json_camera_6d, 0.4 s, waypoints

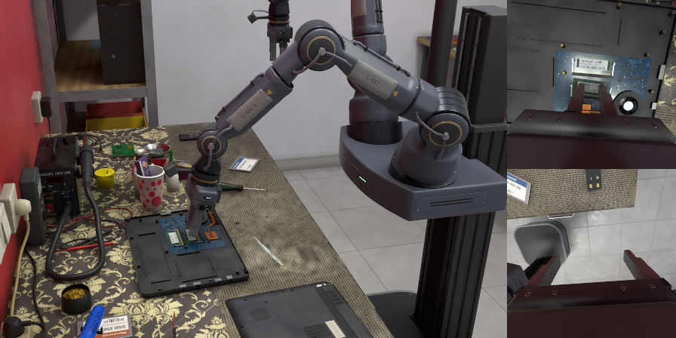R 80 -357 2006, -1 91 41, -23 -40 89, 110. L -146 140 1434, -25 91 32, -30 -39 87, 24. Base. Camera 747, 1 -91 -41
{"right": {"position": [0.080, -0.357, 2.006], "rotation": [-0.973, 0.089, -0.213, -0.231, -0.396, 0.888], "gripper": 0.110}, "left": {"position": [-0.146, 0.140, 1.434], "rotation": [-0.921, -0.117, -0.372, -0.302, -0.391, 0.870], "gripper": 0.024}, "base": [0.000, 0.000, 0.000]}

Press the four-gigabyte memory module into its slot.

{"right": {"position": [0.080, -0.357, 2.006], "rotation": [-0.973, 0.088, -0.214, -0.231, -0.396, 0.889], "gripper": 0.110}, "left": {"position": [-0.145, 0.136, 1.432], "rotation": [-0.950, 0.043, -0.311, -0.302, -0.386, 0.872], "gripper": 0.024}, "base": [0.000, 0.000, 0.000]}
